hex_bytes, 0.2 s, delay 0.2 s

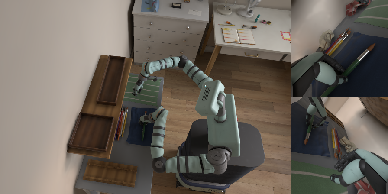R -9 1244 856, -5 100 -5, -68 -7 -73, 16, tips 13 25 104, 18 53 105, 4 54 106. L 40 1292 649, 0 100 0, 99 0 -12, 7, tips 13 -29 105, 18 -48 106, 4 -48 106. Base. Camera 2111, 3 83 55, 100 -4 0

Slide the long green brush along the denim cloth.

800800800800800800CCA800800800800800800800800800800800800800800800FFF7FB80F806800800800800800800800800800
